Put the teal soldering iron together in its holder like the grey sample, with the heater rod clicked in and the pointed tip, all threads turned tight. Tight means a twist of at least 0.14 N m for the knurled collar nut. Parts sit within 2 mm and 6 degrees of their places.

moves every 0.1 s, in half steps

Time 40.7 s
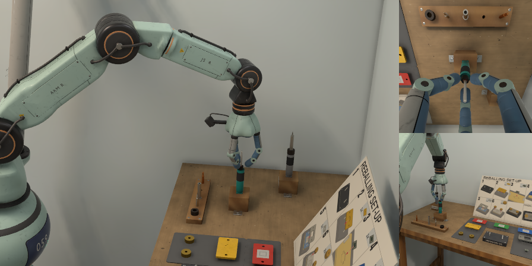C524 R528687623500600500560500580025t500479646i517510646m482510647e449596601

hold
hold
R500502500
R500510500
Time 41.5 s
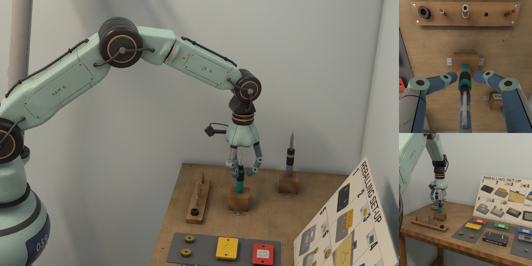C524 R528695623500600500560500580032t500476646i520512647m479512647e450598601

R500540500
R500530500
R500520500
R500514500
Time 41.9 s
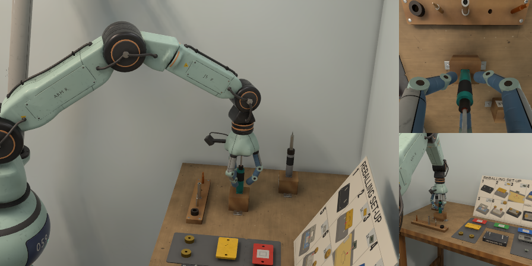C524 R528701623500600500560500580032t500476646i520512647m479512647e452601602

R500514500
R500514500
R500518500
R500522500
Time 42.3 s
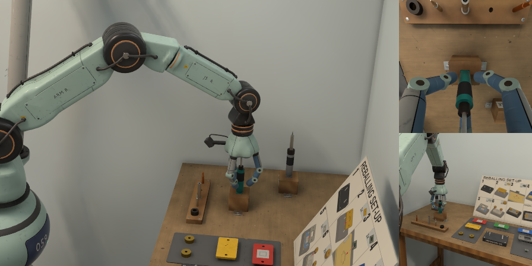C524 R528702623501600500560499580032t500476646i520512647m479512647e453601602

R497524499
R497526499
hold
hold
hold
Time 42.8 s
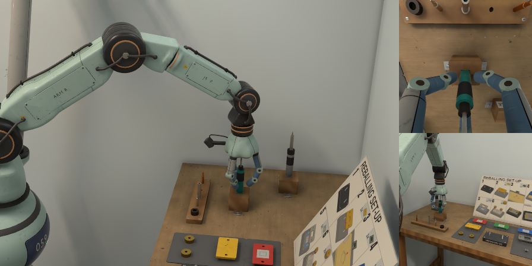C524 R528702622501600500560499580032t500476646i520512647m479512647e453601602

hold
hold
hold
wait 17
R498510501
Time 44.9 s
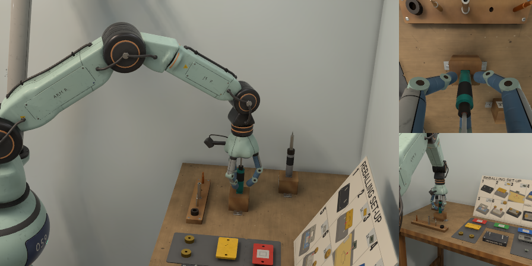C524 R528702622501600500560499580032t500476646i520512647m479512647e453601602

R498492501
R500466500
R500440500
R500418500
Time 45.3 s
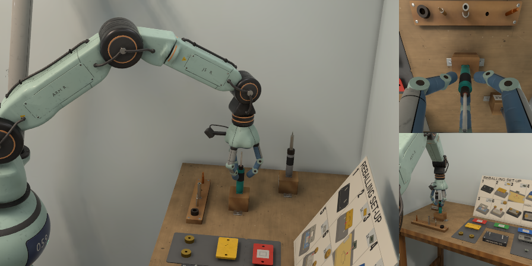C524 R528693622500600500560499580032t500476646i520512647m479512647e451598601

R500410500
R497406499502502495500
R490410498502502486500
R459442490503500476500
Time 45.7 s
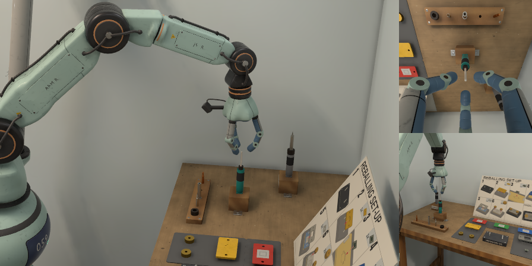C524 R526673622509600501560494580032t500476646i520512647m479512647e443589600

R425478480507498469500
R409510477507498469500
R412534478505500475500
R424554483503500485500
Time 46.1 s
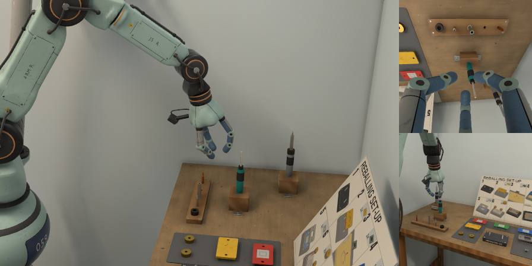C524 R510676618528596505557479580032t500476646i520512647m479512647e421571593

R438566485502500495500
R452572486500500504500
R466572491497500513500
R482566496495500521500
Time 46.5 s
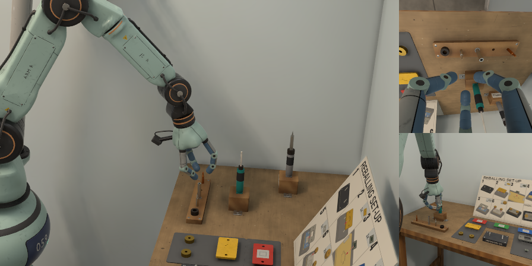C524 R499692615525597505557481580032t500476646i521512647m479512647e421571593

R492556497494500528500
R499538498493500535500
R502524499493500535500
R501512502496500522500
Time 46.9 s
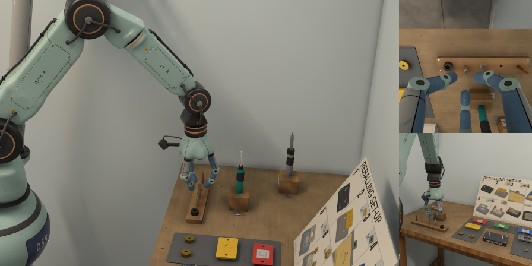C524 R498700614502600500560499580032t500476646i520512647m479512647e433579596

R501504502498500510500
hold
hold
R500512500
